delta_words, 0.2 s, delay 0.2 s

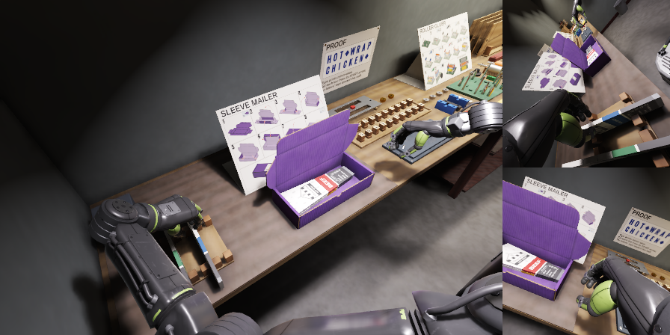R 424 552 628, -37 93 -4, -47 -16 87, 22, tips 15 28 124, 21 65 125, 4 65 126, -13 66 121, -27 68 109. L -198 557 373, -8 97 23, -76 9 -64, 18, tips 15 -30 124, 21 -64 125, 4 -64 125, -12 -64 122, -28 -66 109. Base. Camera 1495, -5 69 73, 100 7 0

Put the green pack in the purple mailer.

R right 0 open 1t500500500i500500500m500499500r500500500l500499500 L left 52 down 7 near 19 tipaway 2 cw 9 tipleft 5 open 1t500500500i500500500m500501500r500500500l500500500 B500500500
